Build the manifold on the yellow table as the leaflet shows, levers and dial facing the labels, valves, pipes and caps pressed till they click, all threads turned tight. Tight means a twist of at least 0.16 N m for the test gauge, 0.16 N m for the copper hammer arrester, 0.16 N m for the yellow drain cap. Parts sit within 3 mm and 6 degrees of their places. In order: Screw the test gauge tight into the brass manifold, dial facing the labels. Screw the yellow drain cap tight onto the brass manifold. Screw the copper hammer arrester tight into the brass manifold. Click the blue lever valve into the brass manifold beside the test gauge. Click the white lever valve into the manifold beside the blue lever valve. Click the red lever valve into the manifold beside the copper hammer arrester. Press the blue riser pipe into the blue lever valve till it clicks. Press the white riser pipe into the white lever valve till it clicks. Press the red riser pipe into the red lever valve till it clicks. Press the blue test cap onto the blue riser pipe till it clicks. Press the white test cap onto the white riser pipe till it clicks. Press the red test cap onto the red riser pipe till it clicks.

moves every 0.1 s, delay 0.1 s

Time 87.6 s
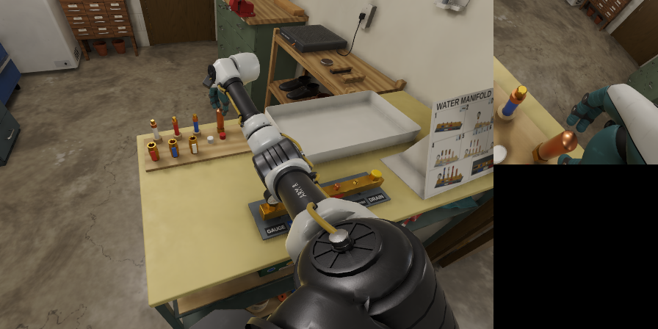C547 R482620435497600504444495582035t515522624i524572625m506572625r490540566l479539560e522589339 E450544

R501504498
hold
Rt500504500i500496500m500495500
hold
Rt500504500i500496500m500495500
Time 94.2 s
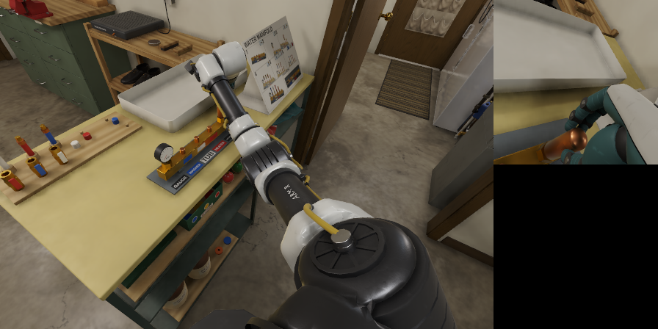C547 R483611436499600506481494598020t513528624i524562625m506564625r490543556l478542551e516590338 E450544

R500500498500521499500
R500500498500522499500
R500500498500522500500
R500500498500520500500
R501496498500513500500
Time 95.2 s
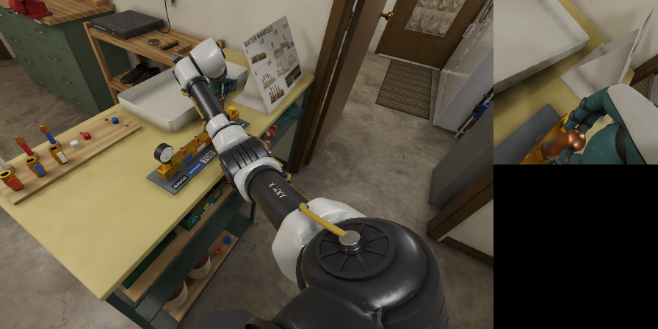C547 R483610435501600505525495597020t514528624i524562625m506563625r490543556l478542551e505586336 E450544

hold
R500495497t501507499i499497499m500496499
R499495495t499500500i500499500m500499500
R499495491t500498500i500502500m500502500
R498496487t500495500i500504500m500503499
R497497483t500489500i499510499m500509499r500499502l500499501
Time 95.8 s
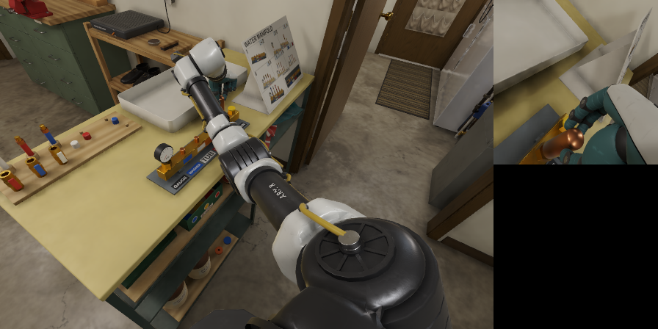C547 R483609434501600505525494597023t515528624i525566626m506567627r490543556l478542551e505587336 E450544

R497497482499499500500t500487500i499514498m500513498r500497503l500500503
R504497486499494500500i498510498m501510497r500499505l500499504
R513498492500489500500i497504498r500499503l501497504
R519499491500486500500i497498499r500500502l501498505
R517501486499486500500i498495500m500497500r500500502
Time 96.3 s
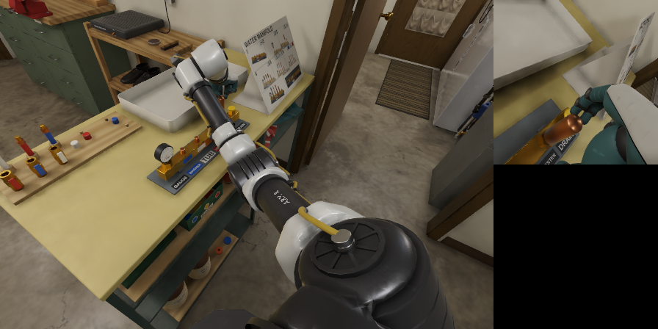C547 R484608429501600506518494598058t515514624i524588624m506584624r490541561l478540555e511593335 E450544

R508501482499485500500i499492501m500496501r500500502
R498500482500485500500i500491501r500500502l500500502
R491499488500485500500r500500502
R486500493499485500500i503495500r500500502
R484500497499485500500r500500502
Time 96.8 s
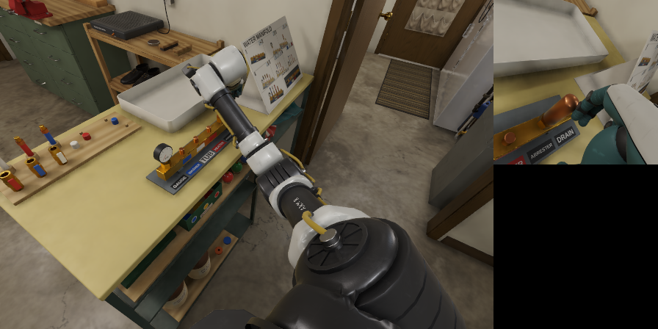C547 R487609423500600506493494600052t515513624i520580625m506581625r490541564l478539560e525598334 E450544

R486500498500485500500i502501500
R486500503500485501500i501502501m502503501r500499501
R486501509499484501500m502506501
R492503516499484500500m502509502
R503503519499485500500m502510502
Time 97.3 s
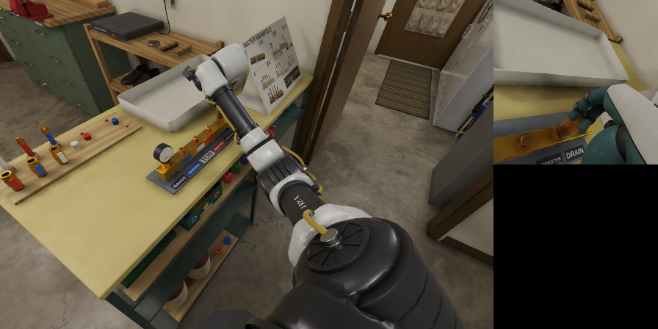C547 R481607424498600506469494595049t515513624i524580626m505574624r490540566l478539560e524596336 E450544

R515502516499486500500m502514503
R522500511499486500500m500513502
R521498509500486500500
R517497509501486500500m498499500
R519497508501486499500m499495500
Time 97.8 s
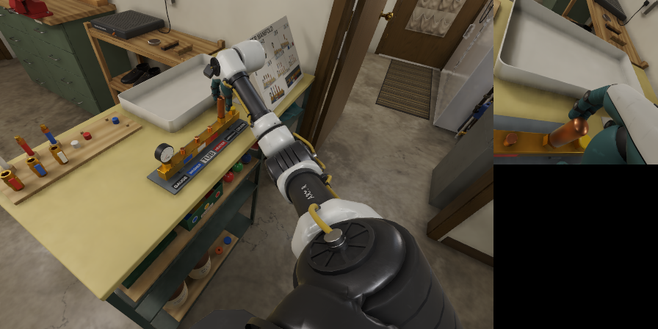C547 R486609430496600504445495583058t515513624i525583626m508588626r490540566l478539560e530589339 E450544

R522498503500486499500i497494499m499494499
R521499495500486500500i497491499m500494499
R516499487500486500500i497486499
R507499483500486500500i500482500
R497499481499486500500i502480500
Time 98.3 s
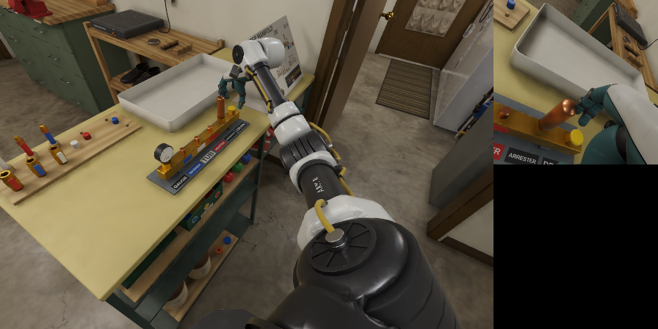C547 R494609432496600504426494567058t515513624i520591624m507581625r490540566l478539560e538584340 E450544

R489499482499490500500i503489499
R489499486i502501500
R485501488i501507501
R482503492i501508501m502504501
R480503500m502508501
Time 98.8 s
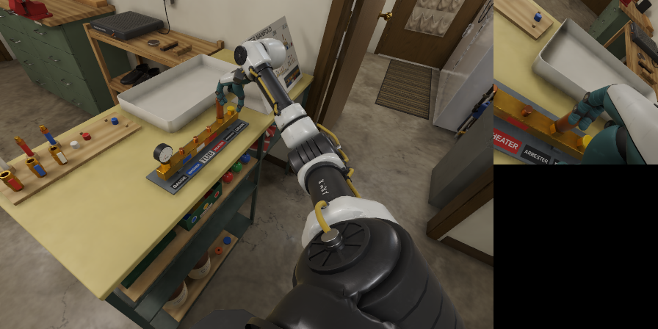C547 R491608426496600504418494558047t515513624i523576625m505574624r490540566l478539560e540585340 E450544

R484502509m501509502
R492501515
R502500517m500509501
R508498513m499503500
R510497508m499500500
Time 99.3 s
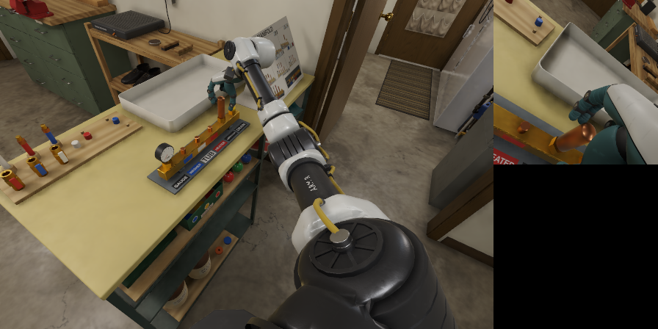C547 R486609430496600502418495557054t515513624i524580625m508585626r490540566l478539560e529583342 E450544

R510497508501500500500m499497500
R510497510m499496500
R514498507i498496500m499495499
R518499501i497493500
R519500493i498491500
